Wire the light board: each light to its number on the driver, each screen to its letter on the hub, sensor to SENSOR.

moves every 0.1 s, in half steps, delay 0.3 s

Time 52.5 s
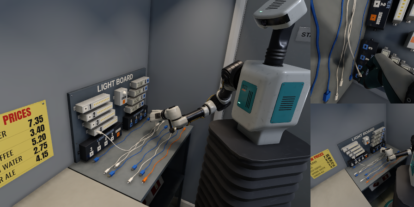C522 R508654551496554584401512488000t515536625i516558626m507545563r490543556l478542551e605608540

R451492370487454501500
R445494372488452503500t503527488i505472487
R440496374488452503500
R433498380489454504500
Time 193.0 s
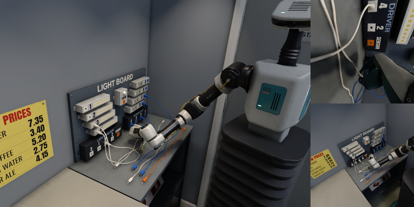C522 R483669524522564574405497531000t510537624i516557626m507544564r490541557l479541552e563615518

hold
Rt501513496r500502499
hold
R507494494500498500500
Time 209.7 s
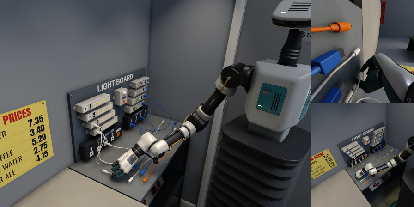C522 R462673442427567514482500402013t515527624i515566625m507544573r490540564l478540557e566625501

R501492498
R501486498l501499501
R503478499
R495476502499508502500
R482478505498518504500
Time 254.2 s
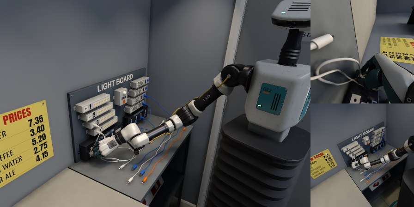C522 R434666465429564530457495410001t516535625i516558626m507544575r490540566l479539560e550617501

R493500506m500500498
R490498507
R488498508
R487496509
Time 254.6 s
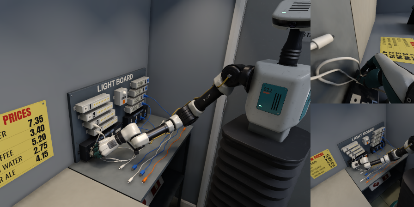C522 R434666466429564530457495410000t516538624i516557625m507544571r490540563l479539557e550617500

R486496511
R484498512
hold
hold
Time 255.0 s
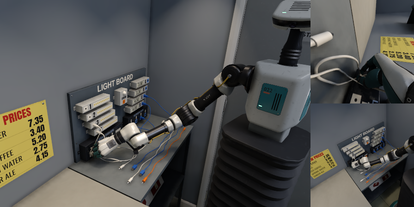C522 R434666466429565529457494410000t518537624i516557625m507544570r490541562l479539556e549617500

Rt496510497i501489497
Rt497511496i502488496r500500499
Rt497513496i502487496m500500499l500501499
Ri503486495
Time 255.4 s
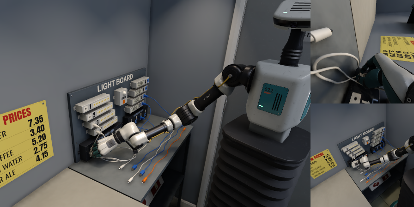C522 R432666467429564529457494410000t519537624i516560626m507544570r490541562l479539556e549617500

R501494503t498512496i502488496
R504494500t497504498i500494498m500500502r500500502l500500501
Rt497496499i499501499m500500504l501499503
R505494498t497493500i499503500m500500502r500500503l500499504
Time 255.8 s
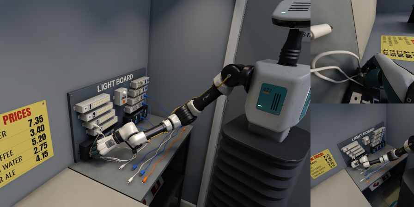C522 R432666468429564530457494410000t519538624i517559626m507544569r490541562l478540556e548617500

R508494497t496493500i499503499m500500502
R511496494i499503500m500500502r500500502
R515498491t499498500i500501500
R516498490
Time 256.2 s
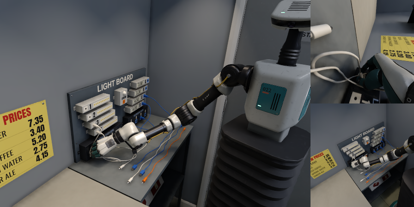C522 R432666467429564530457495410005t516533624i515562626m507544572r490541564l479539559e549617500

R513498491l501500500
R507498494
hold
hold
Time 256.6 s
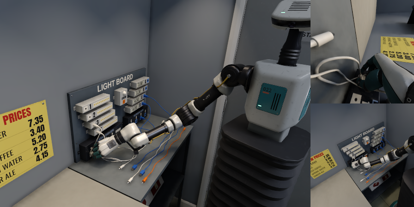C522 R434666466429564530457495410009t514530624i515563625m507544574r490541566l478539560e550617501

R503496499
Rt500504500i500495500
R500494500
R497492501t500504500i500495500
Rt501504500i501494500
Ri501495500
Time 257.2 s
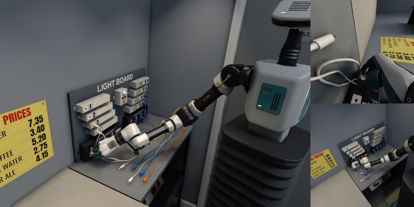C522 R434666466429564530457495410008t515531624i515563626m507544574r490541566l479539560e550618501

Rt500501500i500498499
R502496501t500508498i501491497m500500499r500500499l500500499
R499496502i501491497m500500498r500500498l500500498
R497496503m500500497
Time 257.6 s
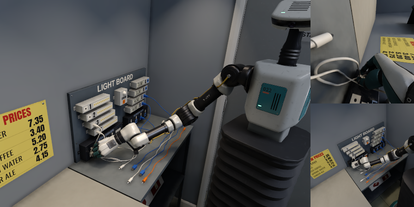C522 R434666466429564530457495410001t515534624i516557626m507544574r490541566l479539560e550617501

Rr500500498
R496498505l500500499
R493498506
R492498507
R489496510
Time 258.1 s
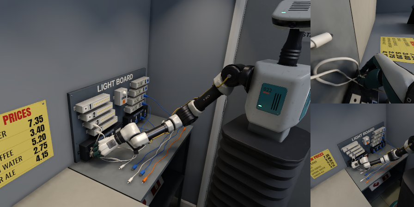C522 R434666466429564530457495410000t516535624i516555626m507544571r490541564l479539558e550617500

R485498513
R483498514
R482498516
Rt499509497i502491497m500500499
